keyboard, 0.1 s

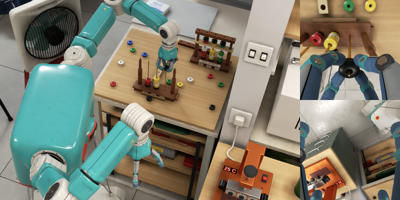R -9 1152 736, 0 100 0, 6 0 100, 126, tips 0 -73 123, 72 0 123, 0 72 123, -72 0 123. L 110 1408 1402, 0 100 0, 91 0 40, 22, tips 0 16 123, 17 0 124, 0 -19 123, -18 0 123. Base. Camera 2349, 2 76 65, 100 -3 0

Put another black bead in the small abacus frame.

L> f18 x15
